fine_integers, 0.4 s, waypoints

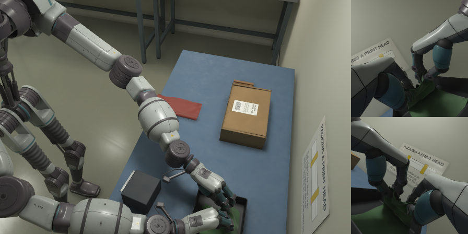R 978 -284 924, 57 28 -77, 69 35 63, 0, tips 25 67 145, 31 81 158, 5 70 156. L 969 -209 928, 59 -22 -77, -73 27 -63, 0, tips 23 -57 149, 31 -74 156, 6 -70 155. Base. Camera 950 -733 1939, -20 65 -74, 96 29 0
97836,-28381,92426,13993,22611,8021,0,2475,6653,14477,3075,8150,15785,536,7037,15556,96924,-20908,92846,-15160,21704,-7766,0,2279,-5701,14941,3054,-7420,15633,581,-7007,15523,0,0,0

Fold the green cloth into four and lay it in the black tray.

95785,-28604,91509,14122,22939,7691,0,2741,8256,13498,3030,6776,15448,556,6818,15466,94754,-21101,91985,-15474,21962,-7313,0,2487,-6646,14529,2937,-6790,15439,624,-6803,15445,2,11,-1
